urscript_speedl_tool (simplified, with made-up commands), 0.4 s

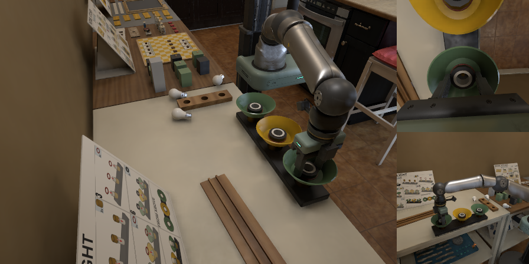R 270 526 454, 0 100 1, 94 0 33, 51. Base. Camera 1424, -2 65 76, 100 3 0

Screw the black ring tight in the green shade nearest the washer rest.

speedl(in_tool([0.002, 0.000, 0.001, -0.01, 0.00, 2.17]), a=5)
rq_move(149)
set_base([0.000, 0.000, 0.000])
